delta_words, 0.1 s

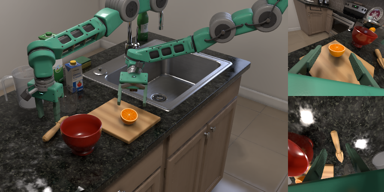R -311 734 1080, 1 100 1, -93 0 37, 56. L -24 736 1201, -4 34 -94, -100 0 5, 86. Base. Camera 1730, 2 51 86, 100 -3 0

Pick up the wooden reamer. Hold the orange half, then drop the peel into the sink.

R right 0 tipaway 0 L left 1 tipaway 0 B500500500
